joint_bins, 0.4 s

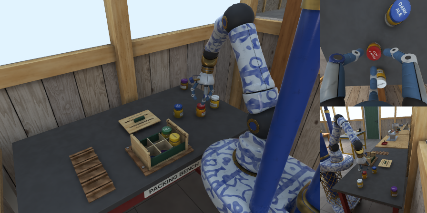R joints 8 29 -17 103 20 55 -3, 483 -128 100, -1 16 -99, 83 -54 -10, 53, tips 0 -34 147, 30 18 147, -30 17 147. Torso joints 543. Base. Camera -234 567 660, 73 -45 -52, -54 -84 -5

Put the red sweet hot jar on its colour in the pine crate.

128 129 129 129 129 125 127 97 128 128 128 128 128 128 128 128 128 128 128 128 128
